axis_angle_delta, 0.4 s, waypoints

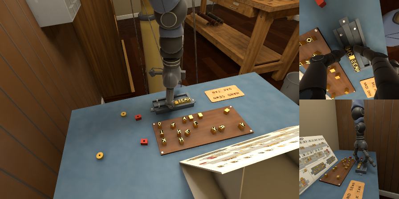R 205 -696 47, 0 0 -100, -14 99 0, 73, tips 0 -23 177, 15 21 178, -15 125 156. Base. Camera 353 -1179 528, -34 65 -68, 92 38 -10

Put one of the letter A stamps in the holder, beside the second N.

position: 0.4 0.0 1.8; gripper: 7.3; thumb: 0.0 0.0 0.0; index: 0.0 0.0 0.0; middle: 0.0 0.1 -0.1
base: 0.0 0.0 0.0
